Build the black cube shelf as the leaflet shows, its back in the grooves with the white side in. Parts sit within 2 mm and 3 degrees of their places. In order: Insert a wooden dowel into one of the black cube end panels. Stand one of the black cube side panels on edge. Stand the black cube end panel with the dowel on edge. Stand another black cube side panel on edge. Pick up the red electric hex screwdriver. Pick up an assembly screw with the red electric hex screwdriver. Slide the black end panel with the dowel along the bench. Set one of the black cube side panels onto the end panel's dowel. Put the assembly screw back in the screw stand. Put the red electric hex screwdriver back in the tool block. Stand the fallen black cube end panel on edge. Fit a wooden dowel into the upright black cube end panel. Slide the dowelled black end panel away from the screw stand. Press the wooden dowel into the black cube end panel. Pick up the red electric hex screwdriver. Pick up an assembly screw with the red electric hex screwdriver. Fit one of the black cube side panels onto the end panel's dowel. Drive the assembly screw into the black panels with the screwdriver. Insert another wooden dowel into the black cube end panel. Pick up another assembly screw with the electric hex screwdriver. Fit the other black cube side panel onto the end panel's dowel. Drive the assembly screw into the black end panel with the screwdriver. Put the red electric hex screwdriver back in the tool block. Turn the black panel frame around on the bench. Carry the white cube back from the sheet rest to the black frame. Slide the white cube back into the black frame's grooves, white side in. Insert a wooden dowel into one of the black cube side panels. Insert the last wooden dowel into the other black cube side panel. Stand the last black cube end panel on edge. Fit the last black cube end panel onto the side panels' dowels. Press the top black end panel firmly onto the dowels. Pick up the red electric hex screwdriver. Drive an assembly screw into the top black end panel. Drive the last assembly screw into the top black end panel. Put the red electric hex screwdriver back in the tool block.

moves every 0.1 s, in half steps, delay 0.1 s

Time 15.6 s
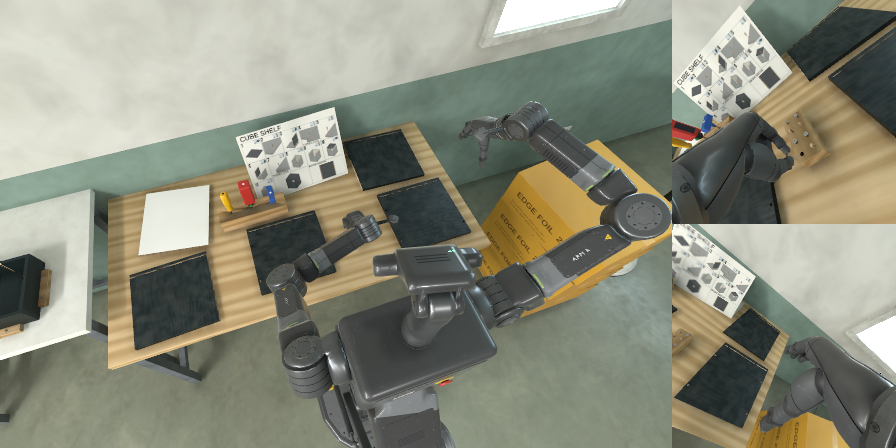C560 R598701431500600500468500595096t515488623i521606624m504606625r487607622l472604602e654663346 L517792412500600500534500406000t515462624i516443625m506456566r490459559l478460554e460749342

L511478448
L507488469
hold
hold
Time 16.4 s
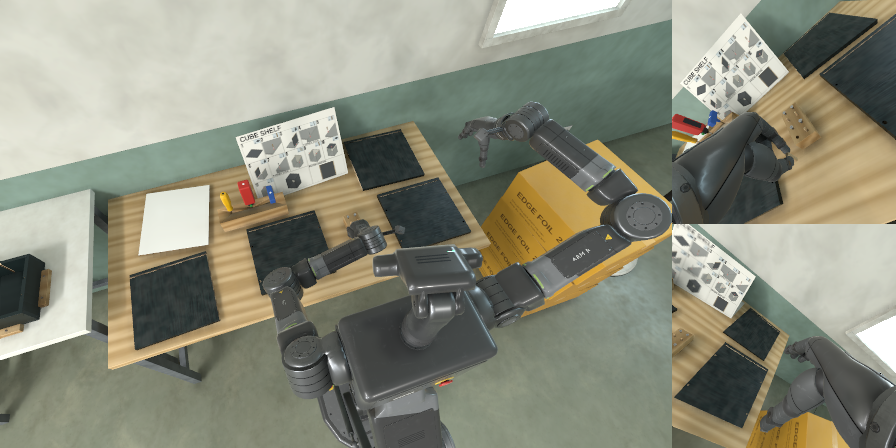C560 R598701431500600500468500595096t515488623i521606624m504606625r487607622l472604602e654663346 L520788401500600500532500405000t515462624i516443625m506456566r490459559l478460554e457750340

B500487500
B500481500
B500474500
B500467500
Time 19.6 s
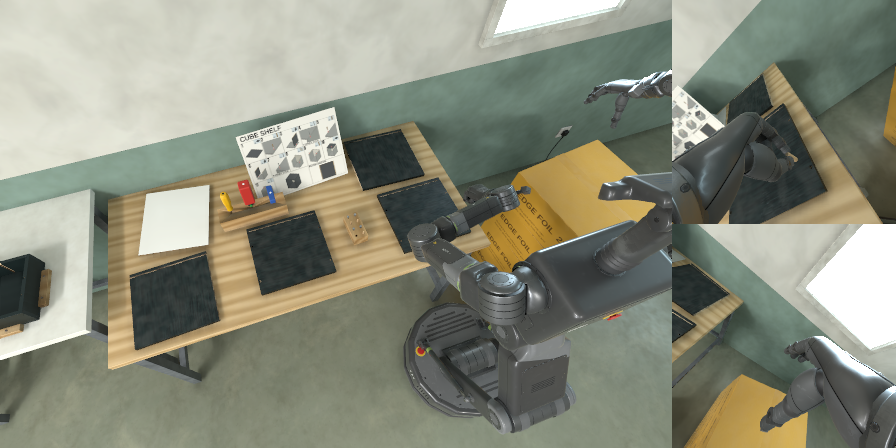C560 R707701468500600500468500595096t515488623i521606624m504606625r487607622l472604602e763663384 L629788439500600500532500405000t515462624i516443625m506456566r490459559l478460554e567750378

L493542497t500495498i501505498
L489572494
L489584494
L492578494
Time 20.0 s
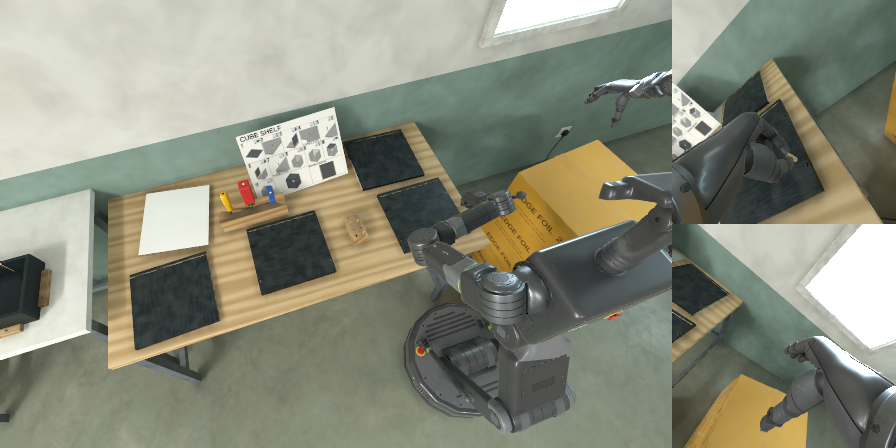C560 R707701469500600500468500595096t515488623i521606624m504606625r487607622l472604602e763663384 L628795439500600500532500405000t515462624i516443625m506456566r490459559l478460554e567752375

L495558496500500500500e504514488
L498530499
hold
R497498497
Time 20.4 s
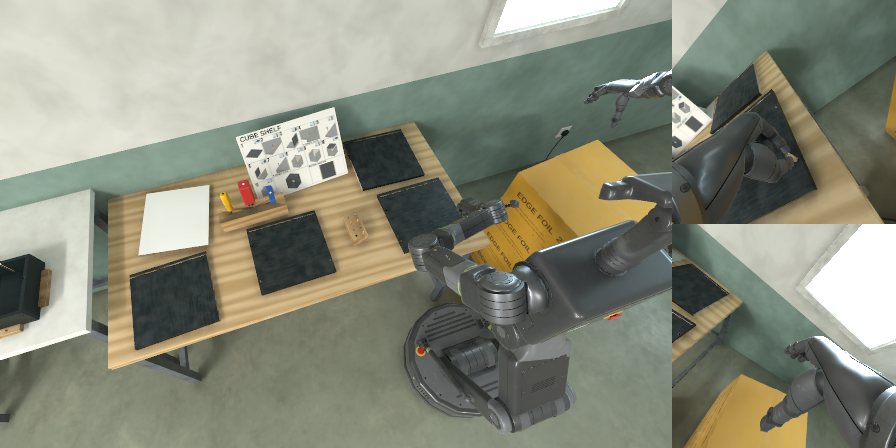C560 R707701469500600500468500595096t515488623i521606624m504606625r487607622l472604602e763663384 L627808438500600500532500405000t515462624i516443625m506456566r490459559l478460554e567756372

L500498497
hold
hold
L498498499
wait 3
L497502497504500501500
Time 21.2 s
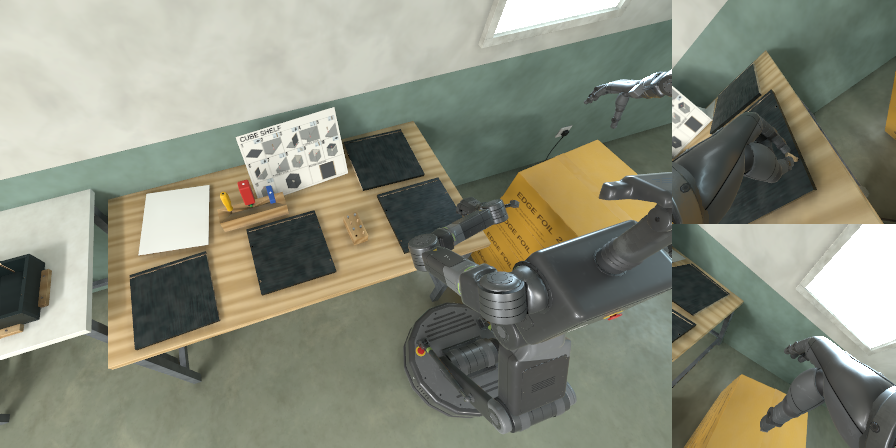C560 R707701468500600500468500595096t515488623i521606624m504606625r487607622l472604602e763663384 L627808438500600500532500405000t515462624i516443625m506456566r490459559l478460554e567756372

L496504499507500501500
L497506497508500499500
L496504499508500499500
L497504497
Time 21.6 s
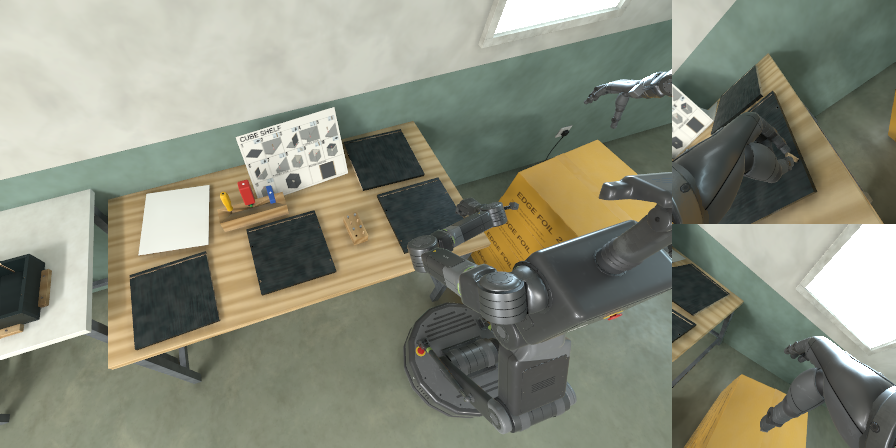C560 R707701468500600500468500595096t515488623i521606624m504606625r487607622l472604602e763663384 L627808438500600504532504405000t515462624i516443625m506456566r490459559l478460554e567757371

hold
L498502499
L498504499
L498504499
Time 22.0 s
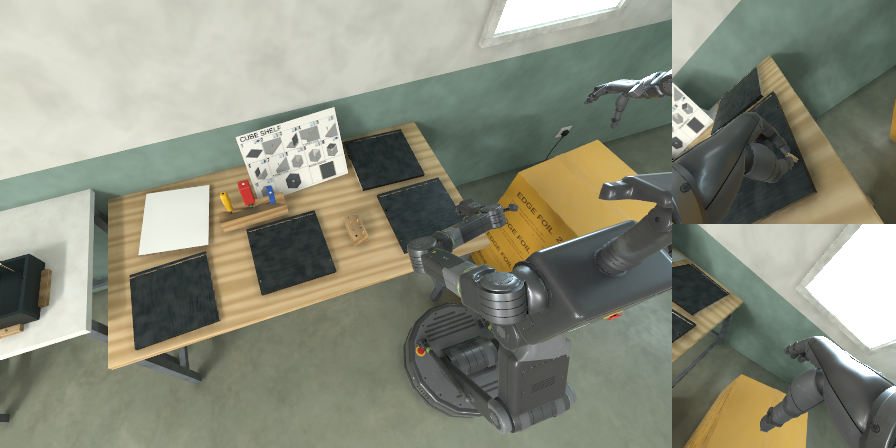C560 R707701468500600500468500595096t515488623i521606624m504606625r487607622l472604602e763663384 L627809438500600506532506405000t515462624i516443625m506456566r490459559l478460554e566757370

L498504499
hold
hold
hold
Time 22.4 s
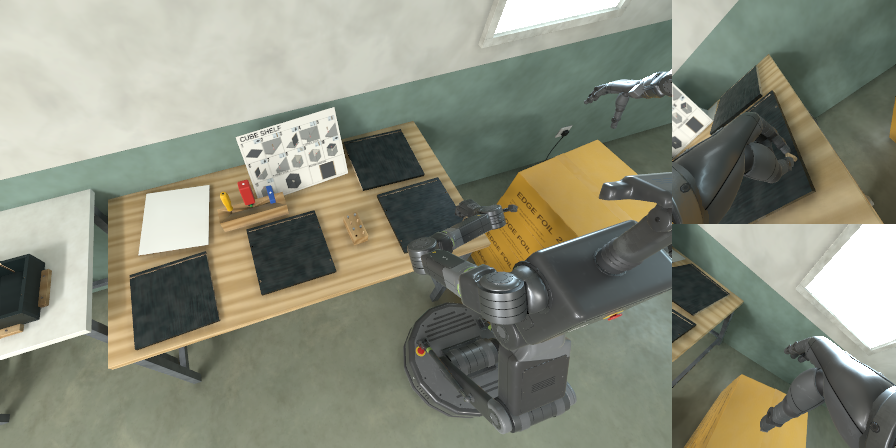C560 R707701468500600500468500595096t515488623i521606624m504606625r487607622l472604602e763663384 L627810438500600506532505405000t514462624i516444625m506456566r490459559l478460554e566758370

L498502499t502490498i501507498
Lt502487496i501510496m500499499r500499499l500499499
L498502499m500499498r500499498l500499498
Li502511497m500499498
Lm500500498r500499498
Li502511496l500500499
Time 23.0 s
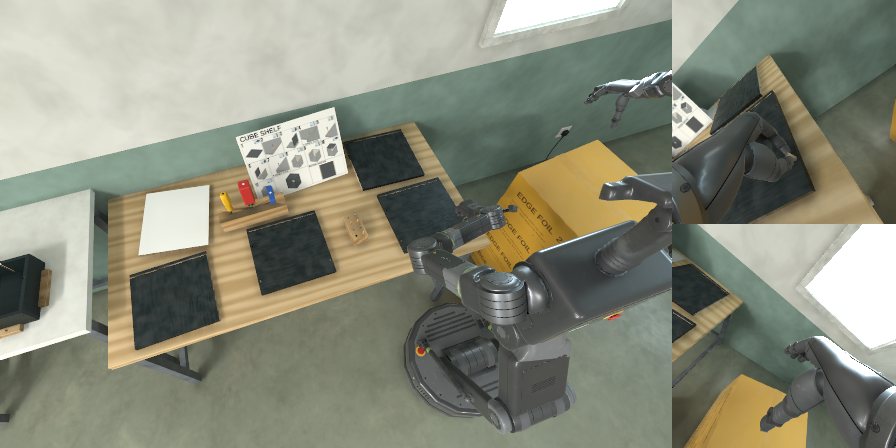C560 R707701468500600500468500595096t515488623i521606624m504606625r487607622l472604602e763663384 L627810438500600506532506405000t515462624i516444625m507455564r490458557l478459552e567758370

hold
L498502499
L498504499
L498506499
hold
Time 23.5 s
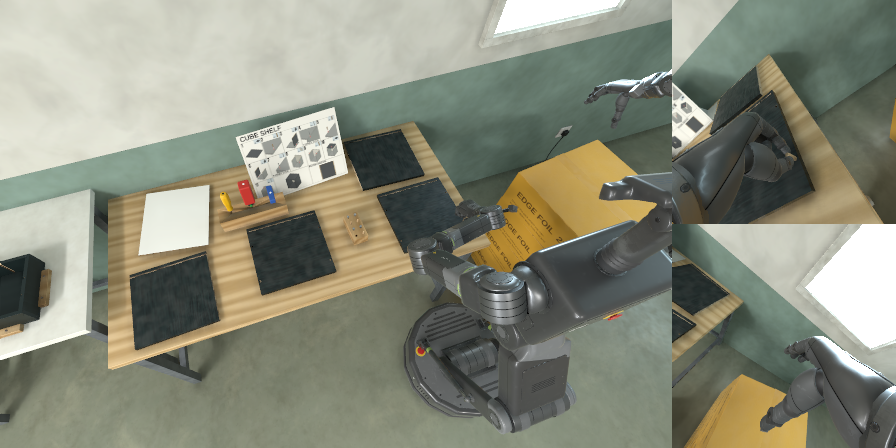C560 R707701468500600500468500595096t515488623i521606624m504606625r487607622l472604602e763663384 L627811438500600506532506405000t515462624i516444625m507455563r490457556l478459551e567758370

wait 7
L500502500t502493498i501506498
L498500499t500499500i500501500
Lt500501500i500499500
Lt500501500i500499500
Lt500502500i500498500
Lt500502500i499497500
